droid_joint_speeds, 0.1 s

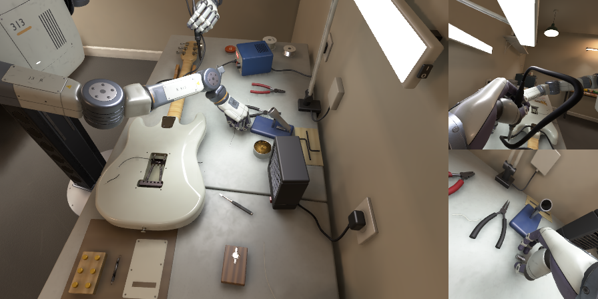R joints 69 -14 -93 44 39 -61 71, 648 156 15, -1 1 -100, 100 4 -1, 26, tips 15 26 124, 24 67 125, 6 67 125, -10 41 65, -21 40 59. L joints 67 82 -79 92 -3 73 127, 432 303 292, -36 -82 -44, -66 56 -51, 0, tips 15 -44 122, 22 -50 125, 5 -48 122, -12 -57 120, -28 -47 108. Torso joints 641. Base. Camera 806 -482 716, -19 58 -79, 95 31 0

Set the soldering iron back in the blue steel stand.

[0.00, 0.00, 0.00, 0.00, 0.00, 0.00, 0.00, 0.73, 0.000, 0.000, 0.000, 0.000, 0.000, 0.000, 0.000, 0.000, 0.000, 0.000, 0.000, 0.011, -0.002, -0.010, 0.011, 0.00, 0.00, 0.00, 0.00, 0.00, 0.00, 0.00, 1.00, 0.000, 0.000, 0.000, 0.000, 0.000, 0.000, 0.000, 0.000, 0.000, 0.000, 0.000, 0.000, 0.000, 0.000, 0.000, 0.000, 0.000, 0.000, 0.00]
